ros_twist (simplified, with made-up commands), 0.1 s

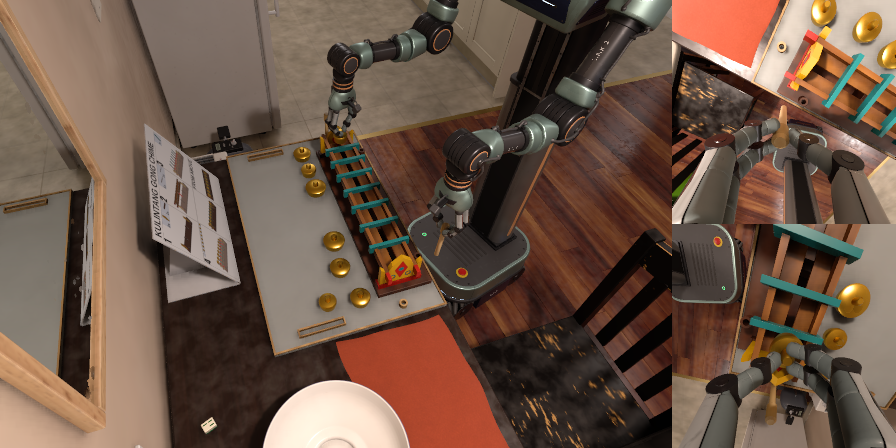R 506 -242 903, 2 0 -100, 100 8 2, 4, tips 0 -11 145, 12 11 145, -12 10 146. L 543 259 967, 0 0 -100, 18 -98 0, 6, tips 0 12 145, 12 -12 146, -12 -11 146. Base. Camera 1127 685 1800, -34 -53 -77, -84 54 0

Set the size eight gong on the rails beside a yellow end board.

right_twist: {linear: {x: 0.002, y: 0.004, z: -0.008}, angular: {x: 0.00, y: 0.00, z: 0.00}}
right_gripper: {position: 0.000}
right_thumb: {thumb_x: 0.000, thumb_y: 0.000, thumb_z: 0.000}
right_index: {index_x: 0.000, index_y: 0.000, index_z: 0.000}
right_middle: {middle_x: 0.000, middle_y: 0.000, middle_z: 0.000}
left_twist: {linear: {x: 0.000, y: 0.000, z: 0.000}, angular: {x: 0.00, y: 0.00, z: 0.00}}
left_gripper: {position: 0.000}
left_thumb: {thumb_x: 0.000, thumb_y: 0.000, thumb_z: 0.000}
left_index: {index_x: 0.000, index_y: 0.000, index_z: 0.000}
left_middle: {middle_x: 0.000, middle_y: 0.000, middle_z: 0.000}
cmd_vel: {linear: {x: 0.000, y: 0.000}, angular: {z: 0.00}}
